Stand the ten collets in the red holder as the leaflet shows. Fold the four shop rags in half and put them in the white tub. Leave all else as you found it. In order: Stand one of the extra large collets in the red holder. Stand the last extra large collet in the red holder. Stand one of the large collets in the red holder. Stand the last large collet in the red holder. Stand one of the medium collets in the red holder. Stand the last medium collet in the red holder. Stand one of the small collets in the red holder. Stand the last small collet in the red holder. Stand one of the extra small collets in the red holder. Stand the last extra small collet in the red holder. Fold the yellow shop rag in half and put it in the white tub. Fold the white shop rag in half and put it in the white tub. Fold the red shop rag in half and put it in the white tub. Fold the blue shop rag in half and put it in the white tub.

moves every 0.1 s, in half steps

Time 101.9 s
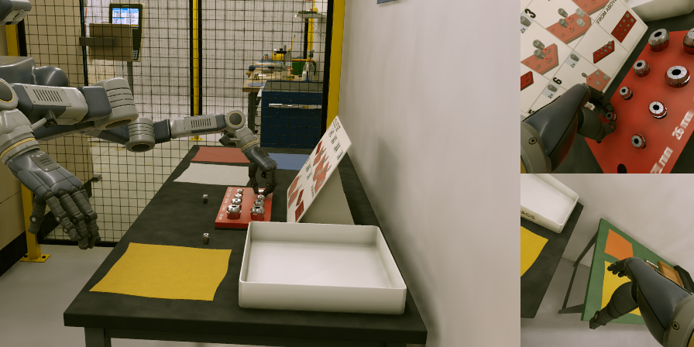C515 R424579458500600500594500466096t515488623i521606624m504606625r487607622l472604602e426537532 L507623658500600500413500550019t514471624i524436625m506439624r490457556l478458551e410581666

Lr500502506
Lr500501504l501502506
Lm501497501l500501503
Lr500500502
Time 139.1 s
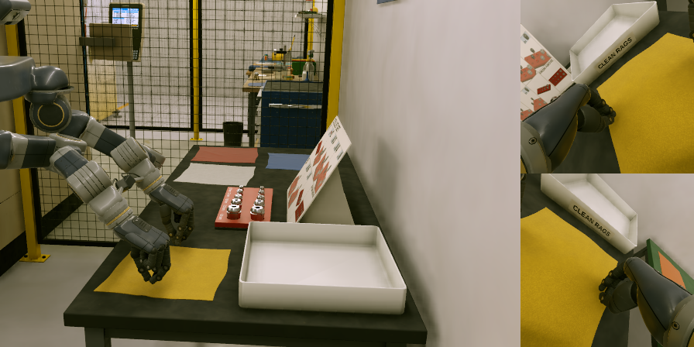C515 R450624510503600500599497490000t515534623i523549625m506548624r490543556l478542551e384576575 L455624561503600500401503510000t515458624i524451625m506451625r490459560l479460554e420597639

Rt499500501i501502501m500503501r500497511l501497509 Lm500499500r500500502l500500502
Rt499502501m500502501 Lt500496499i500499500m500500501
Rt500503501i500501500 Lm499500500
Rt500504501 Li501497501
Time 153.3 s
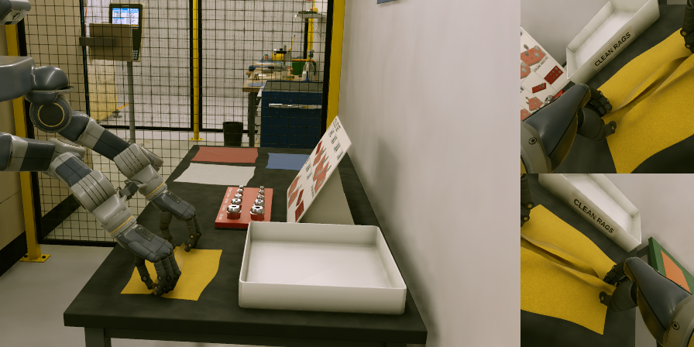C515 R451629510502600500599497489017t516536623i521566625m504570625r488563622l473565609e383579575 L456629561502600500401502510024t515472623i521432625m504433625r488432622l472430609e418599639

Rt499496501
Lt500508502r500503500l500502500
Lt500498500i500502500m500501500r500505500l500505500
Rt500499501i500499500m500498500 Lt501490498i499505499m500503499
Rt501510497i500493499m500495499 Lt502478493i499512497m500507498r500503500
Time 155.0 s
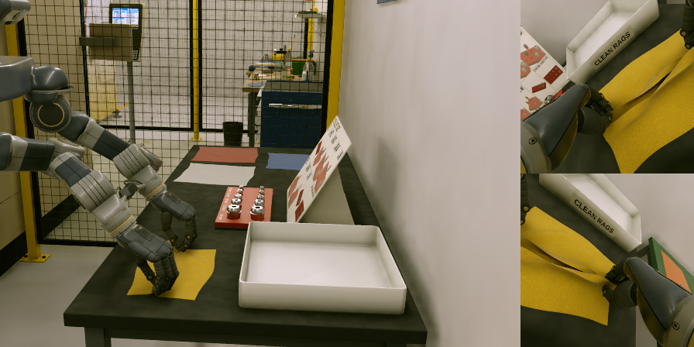C515 R451629511503600500599497489000t516549619i521563625m504563624r488560622l473561609e383579575 L456629561502600500401502510000t517452619i522441625m504445624r488445622l473444610e418599640

R497500497t503521488 L499498498t503477487m501507497
R497492497 L498490499m501507497l500501500
R497482497i499479492m500490496r500499500l500499500 L498480499i503521492
R496472499 L498470499t505476487m501507497r500501500l500501500
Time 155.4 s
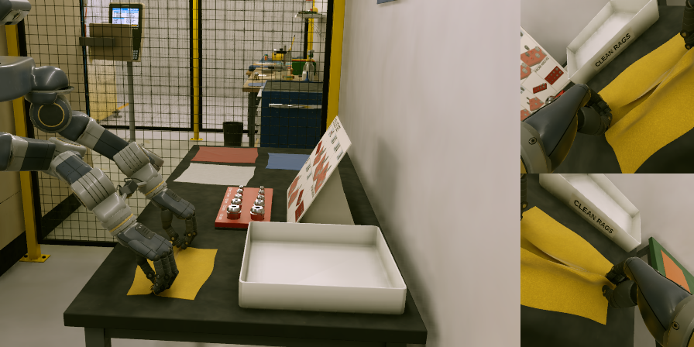C515 R451627510502600500599498489000t516550619i521564625m504563625r488559622l473561609e383578575 L456627561501600500401501510000t516452620i519441625m504446624r488447622l473445610e419598639

R498468499t503521487 L498468499t504476486i501522491
R500468500 L498468499501500498500m500507497r500501500l500501500
R501470498i499478492 L501468498t501477487m500507497r500501500l500501500
R501470498 L502470499
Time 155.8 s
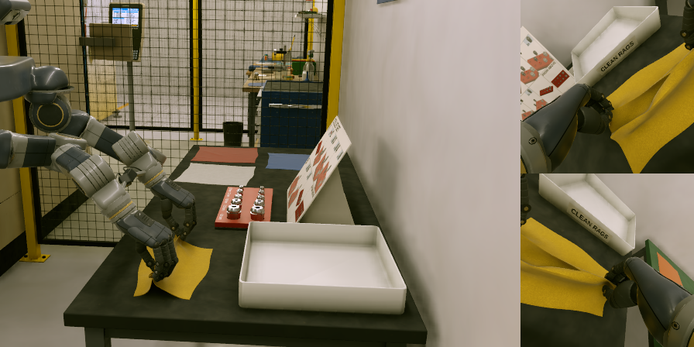C515 R451620510502600500599498489000t516549619i521564625m503562624r488558622l473560609e384575575 L456620561502600500401502510000t517450619i523441626m504448623r488448622l473446610e421596638

R501470498501498498500t503522487e510480503 L502470499500498500500t503477486i496523490r500501500l500501500e514482495
R501470498r500499500l500499500 L502470499t503477486m501507497r500501500l500501500e515480498
R500468500m501490496 L502468499m501508496
R500470500 L502470499501500498500r500501500l500501500
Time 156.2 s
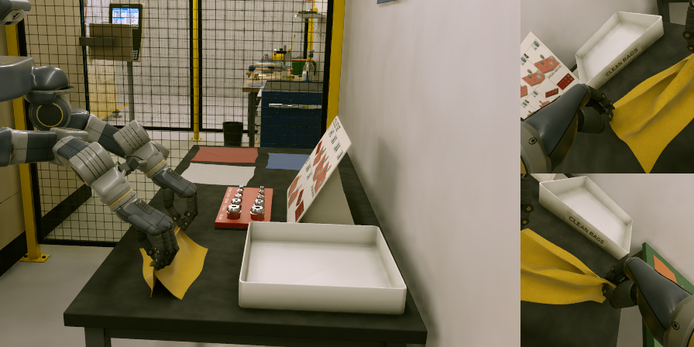C515 R452614510503600500599497490000t517549619i522563626m503562625r488558622l473559609e386571576 L457613561502600500400502510000t519450620i526441626m504449624r488449622l472447610e425592637

R501470498 L502470499
R501470498 L502470499
R502470501 L504470499
R502470501 L504470499
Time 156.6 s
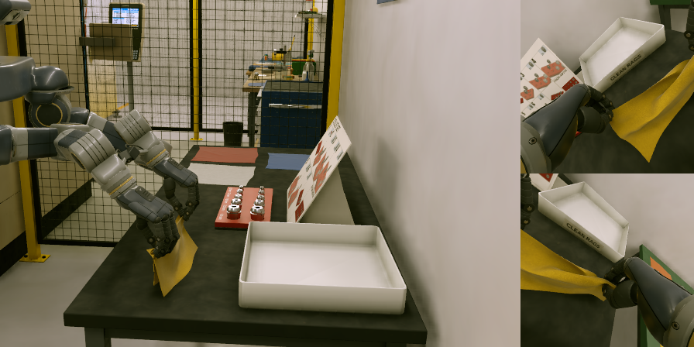C515 R452608510503600500599497490000t517549619i522563626m504562625r488557622l473559609e387567576 L458608561503600500401503510000t519450620i526441626m504449623r488450622l472448610e427589635

R501470498498498499500e506482502 L505468497
R501468498e506478502 L504468499501498498500
R502470501 L502470499
R502470501 L504470499
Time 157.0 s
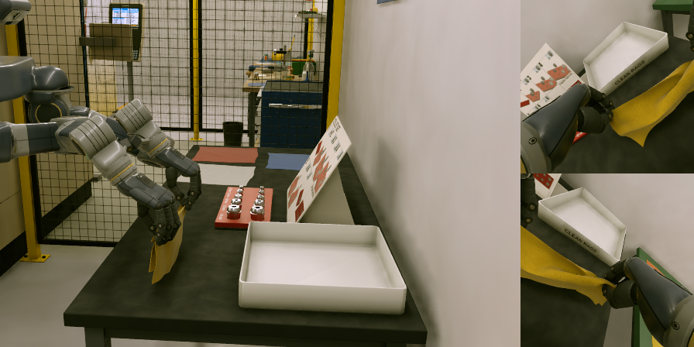C515 R453601510503600499600497491000t517549619i522563626m504562625r488557622l473559609e389563576 L460600561504600500400504509000t519450620i526441626m504449623r488450622l472448610e429585633

R501470498501500498500 L504470499
R501468498 L502470499
R501468498 L502470499499500498500e509476498
R501470498 L504470499e511464507
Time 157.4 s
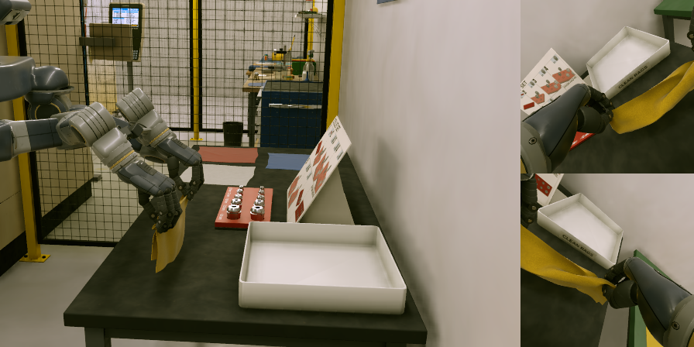C515 R454594510504600499600496491000t517549619i522563626m504562625r488557622l473559609e390560575 L461594561504600500400504509000t519450620i526441626m504449623r488450622l472448610e431581632

R502472501 L504472499e511462507
R500476500 L502474499e509464505
R498482499 L501480498e506474502
R501486498 L501486498e503478503
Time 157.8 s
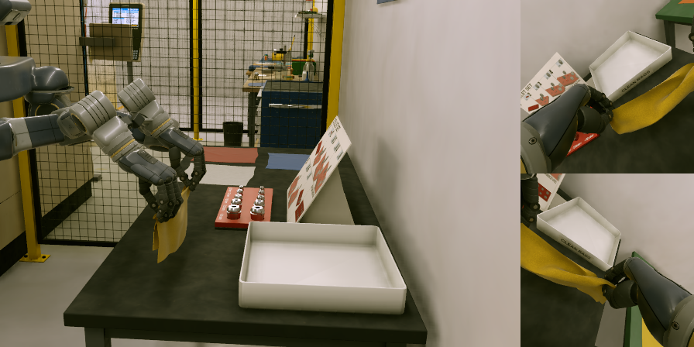C515 R454589510504600499600496491000t517549619i522563626m504562625r488557622l473559609e391557575 L462588561504600500400504509000t519450620i526441626m504449623r488450622l472448610e433573633

R500492500500498500500
L498496499
hold
hold
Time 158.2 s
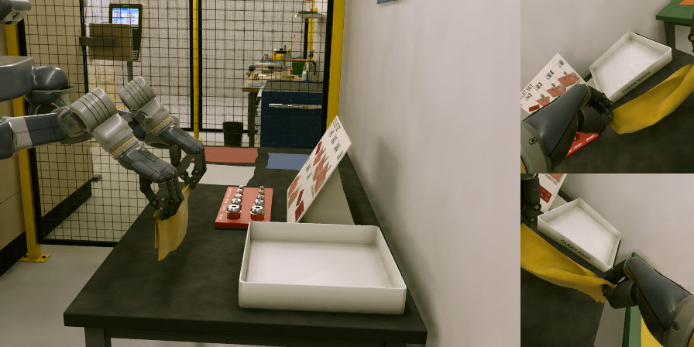C515 R454588511504600499600496492000t517549619i522563626m504562625r488557622l473559609e391556575 L462587561504600500400504509000t519450620i526441626m504449623r488450622l472448610e433571634

hold
hold
L498500499
hold
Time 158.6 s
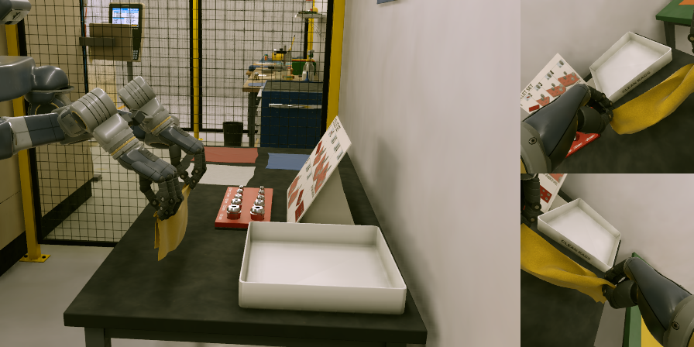C515 R454588511504600499600496492000t517549619i522563626m504562625r488557622l473559609e391556575 L462587561504600500400505509000t519450620i526441626m504449623r488450622l472448610e433572634

hold
hold
hold
B501500500
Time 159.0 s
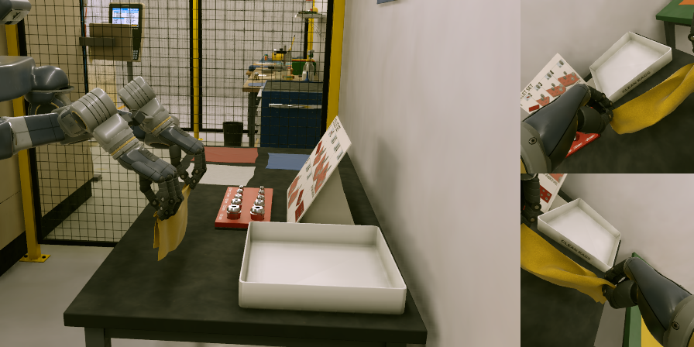C515 R454588511504600499600496492000t517549619i522563626m504562625r488557622l473559609e391556575 L462588561504600500400505509000t519450620i526441626m504449623r488450622l472448610e433572634

B508500500
B520499500
B532498500
R507504496 B540498500
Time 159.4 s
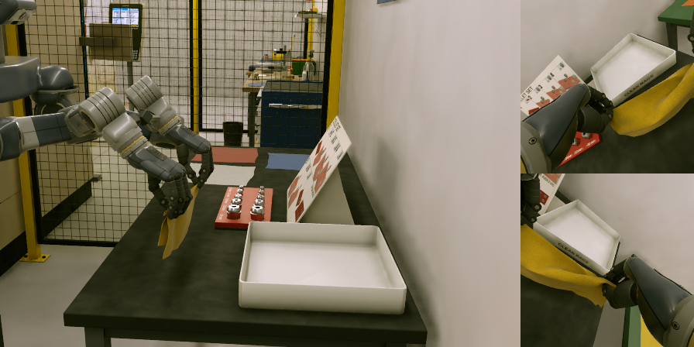C515 R461587510504600499600496492000t517549619i522563626m504562625r488557622l473559609e399557574 L469587560505600499401505509000t519450620i526441626m504449623r488450622l472448610e441572633

B542498499
B537498499
R492496500 B527498500
B514499500
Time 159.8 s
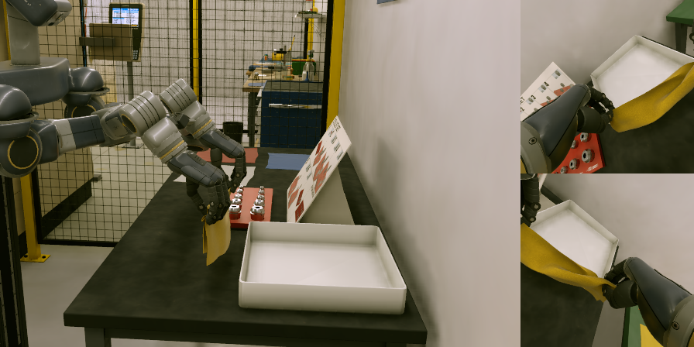C515 R478588508503600499600497491000t517549619i522563626m504562625r488557622l473559609e415556572 L486588558504600500400504509000t519450620i526441626m504449623r488450622l472448610e457572631

R487494501501500498500
hold
hold
hold
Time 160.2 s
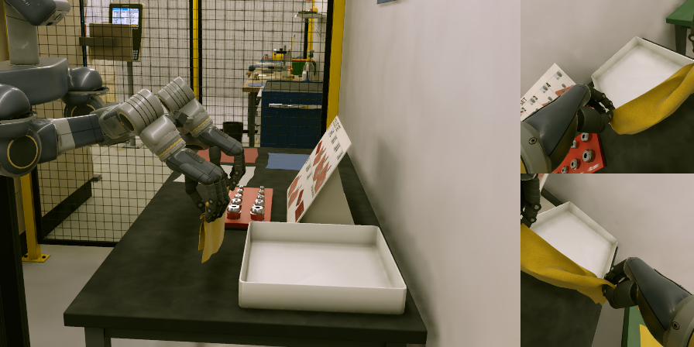C515 R478587508504600499600496491000t517549619i522563626m504562625r488557622l473559609e416556572 L486587558505600499401505509000t519450620i526441626m504449623r488450622l472448610e458572631

hold
hold
hold
hold
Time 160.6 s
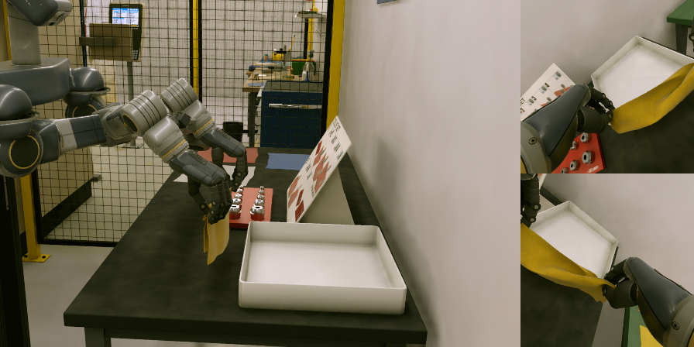C515 R479588507504600499600496491000t517549619i522563626m504562625r488557622l473559609e416556572 L487588558504600500401504509000t519450620i526441626m504449623r488450622l472448610e458572631

hold
hold
hold
hold
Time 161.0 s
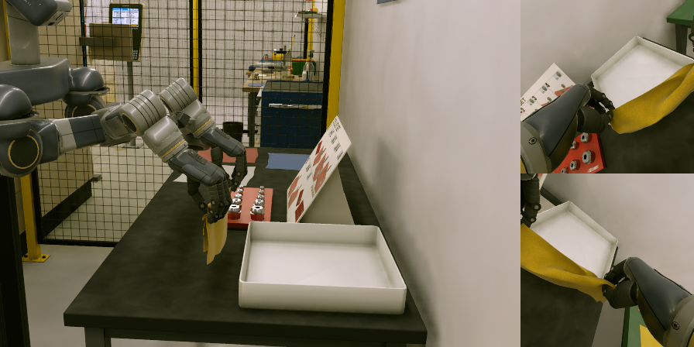C515 R479588508504600499600496491000t517549619i522563626m504562625r488557622l473559609e416556572 L487588558504600500401505509000t519450620i526441626m504449623r488450622l472448610e458572631

hold
hold
hold
hold
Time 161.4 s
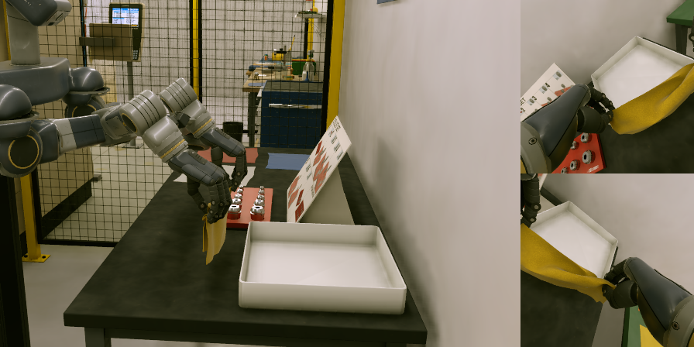C515 R479588508504600499600496491000t517549619i522563626m504562625r488557622l473559609e416556572 L487588558504600500401505509000t519450620i526441626m504449623r488450622l472448610e458572631

hold
hold
hold
hold
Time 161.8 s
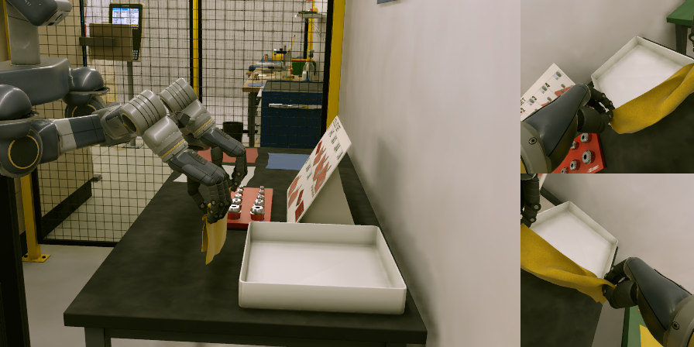C515 R479588508504600499600496491000t517549619i522563626m504562625r488557622l473559609e416556572 L487588558504600500401505509000t519450620i526441626m504449623r488450622l472448610e458572631

hold
hold
hold
hold
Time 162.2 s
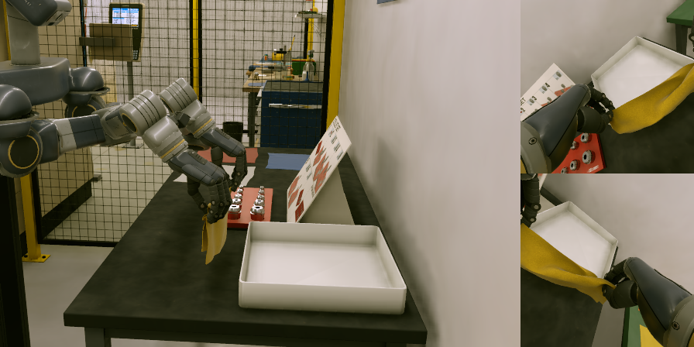C515 R479588508504600499600496491000t517549619i522563626m504562625r488557622l473559609e416556572 L487588558504600500401505509000t519450620i526441626m504449623r488450622l472448610e458572631

hold
R508496500 L506492502
R518492501501500498500 L514486502501500498500
R531488502499500496500 L524480504499500496500
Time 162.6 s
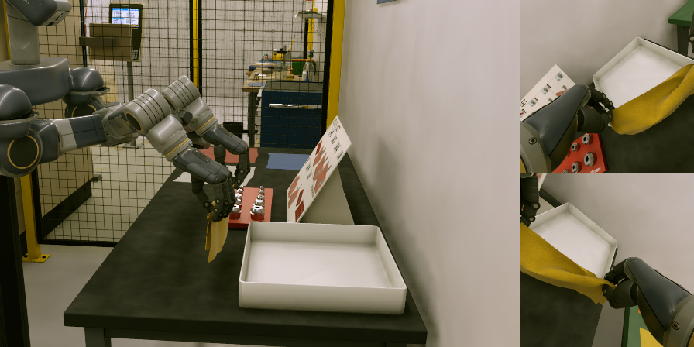C515 R482587508505600499600495491000t517549619i522563626m504562625r488557622l473559609e417556571 L489586558505600500401505509000t519450620i526441626m504449623r488450622l472448610e458571631

R540486505500500494500 L532474505500500494500
R545484504500500492500 L538474506500498494500
R543486503500500492500 L538478504500498494500
R543488502500500494500e517494490 L539482502500500494500
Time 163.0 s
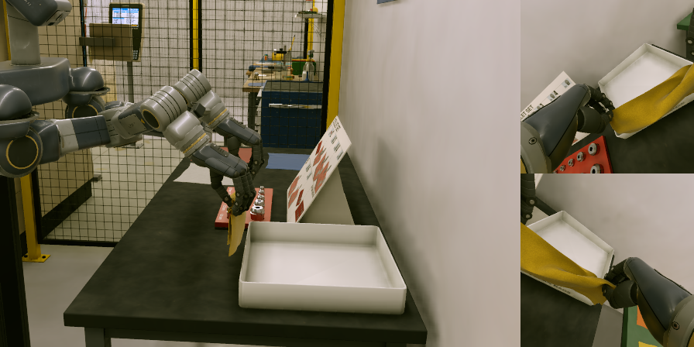C515 R492584509510600499599490492000t517549619i522563626m504562625r488557622l473559609e420557570 L498581560510600499401510508000t519450620i526441626m504449623r488450622l472448610e459568632

R545490502500498494500e520492489 L539484500500500492500
R546492500500498494500e520498489 L541490501500498492500
R546494500500500494500e520502487 L544494500500498494500
R546496498500500494500 L544496498500500494500
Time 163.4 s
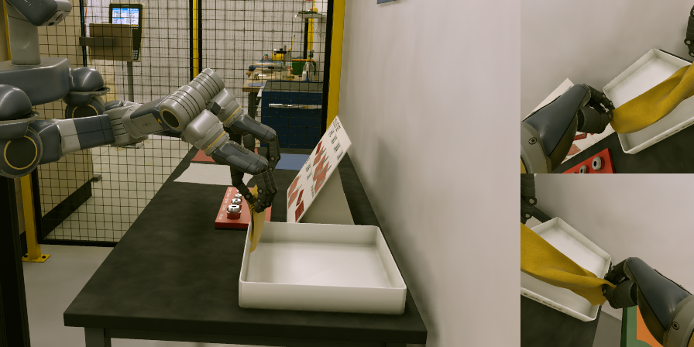C515 R503582509514599499599486493000t517549619i522563626m504562625r488557622l473559609e424555567 L508579560514599499401514508000t519450620i526441626m504449623r488450622l472448610e459567631

R544498498500500494500 L543498495498500493500
R545498496500500492500 L542500497498500493500e501498496
R546498498500498492500 L542500497500500494500e501496496
R546500498500500494500 L542498497500500494500e502496492
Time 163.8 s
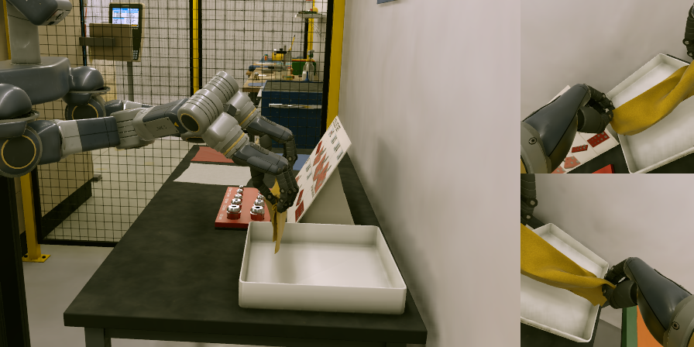C515 R514582509518598499598482493000t517549619i522563626m504562625r488557622l473559609e429556564 L518579559518598499402518508000t519450620i526441626m504449623r488450622l472448610e459566630

R545500496500500494500 L542498497500498494500e503498490
R545500496500500494500 L542498497500498492500e502500492
R545498496500500492500 L542498497500500492500e502500492
R546498498500500492500 L542498497500500494500e503500488
